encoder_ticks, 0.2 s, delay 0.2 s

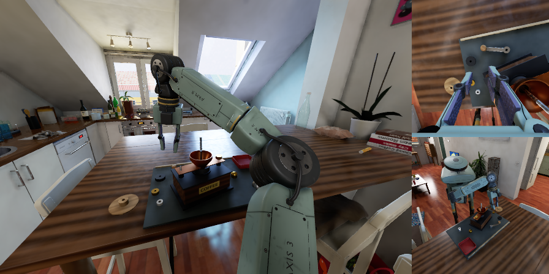R joints 20 124 -63 76 -64 109 53, 661 250 165, 13 15 -98, 31 -95 -10, 33. Torso joints 600. Base. Head 13 19. Camera 247 21 352, 92 21 -32, 22 -97 0
2271,3457,1327,2912,1320,3292,2656,33,600,0,0,2048,2195,2264

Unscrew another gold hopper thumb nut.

2348,3456,1336,2836,1290,3298,2965,33,600,0,0,2048,2195,2264
